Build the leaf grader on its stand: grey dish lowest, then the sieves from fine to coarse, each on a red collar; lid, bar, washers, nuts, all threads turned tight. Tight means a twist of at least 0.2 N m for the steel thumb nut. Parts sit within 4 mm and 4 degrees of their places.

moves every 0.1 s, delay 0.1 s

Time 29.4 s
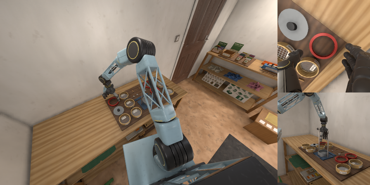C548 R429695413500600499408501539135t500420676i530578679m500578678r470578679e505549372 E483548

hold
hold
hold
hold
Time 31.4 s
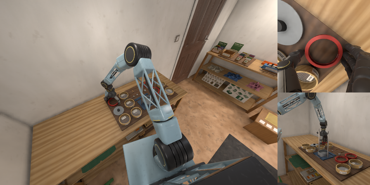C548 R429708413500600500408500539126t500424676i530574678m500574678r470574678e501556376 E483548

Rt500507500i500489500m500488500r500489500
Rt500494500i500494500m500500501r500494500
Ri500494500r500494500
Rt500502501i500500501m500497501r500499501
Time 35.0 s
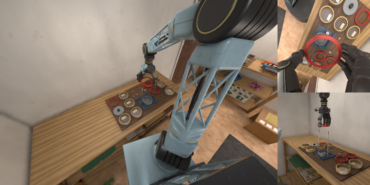C548 R522634414499600500412499548116t500427676i530560678m500566678r470559678e553505319 E483548

R510552500e511513529
R503554500e508515533
R500554500501500499500e505517535
R500554500e503519535
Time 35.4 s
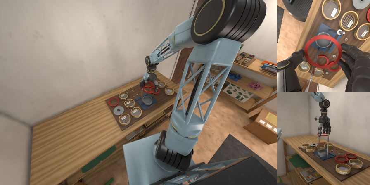C548 R526654414499600499412500548116t500427676i530560678m500566678r470559678e559511332 E483548

R499554500
R500554500
R500552500
R499547499
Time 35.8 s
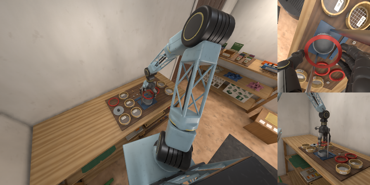C548 R526681414500600499412500548116t500427676i530560678m500566678r470559678e559520348 E483548

R499536499
R500524500
R500512500
hold
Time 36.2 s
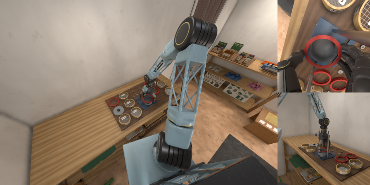C548 R526695414500600500412500548116t500427676i530560678m500566678r470559678e557528359 E483548

hold
hold
R499504500
R499508500
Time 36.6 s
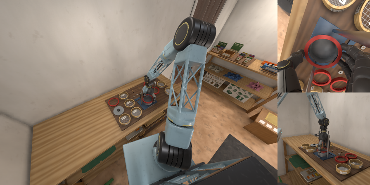C548 R526695414500600500412500548116t500427676i530560678m500566678r470559678e557529359 E483548

R499510500
R500509500
R500506500
R500504500
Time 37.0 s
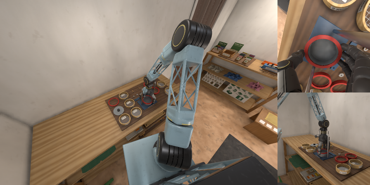C548 R526699414500600500412500548116t500427676i530560678m500566678r470559678e556531362 E483548

R500502500
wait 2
R500501500500500500500t500506501i500497501m500495501r500497501
R500502500t500501500i500500501m500500501r500500501
Rt500499500i500501500m500501500r500501500
hold
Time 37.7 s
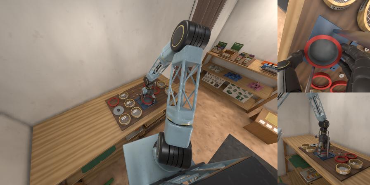C548 R525700414500600500412500548117t500427675i530561678m500567678r470560678e555531363 E483548

Rt500499500i500501499m500501499r500501499
Rt500499500i500501500m500501500r500501500
Rt500496500i500505500m500505500r500505500
R500498500t500493500i500511500m500507500r500511500
R500489500t500493500i500514500m500509500r500515500
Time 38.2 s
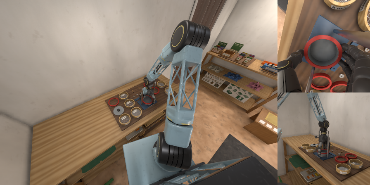C548 R526700414500600500412500548121t500425675i530563678m500569678r470562678e555532363 E483548

R500477500500499500500t500495500i500512500m500508500r500513500
R500462500500498500500t500499500m500504500
R500452500500497500500t500501500r500503500
R500447500500497500500m500499500e511476465
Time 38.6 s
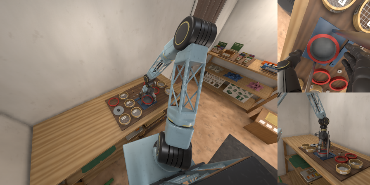C548 R526691414500600500412500547138t500418675i530577678m500579678r470577678e557526356 E483548

R500446500499496500500
R500446500499496500500t500500501
R500446500499496501500
R502446501499496501500
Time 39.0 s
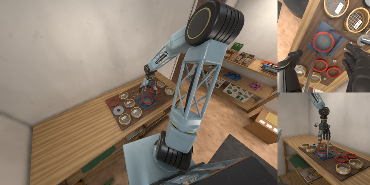C548 R525668414500600501409500542136t500419675i530578678m500578678r470578678e560516340 E483548

R507448504499496500500
R514451508499497500500
R523455513500497500500
R534466518500496500500
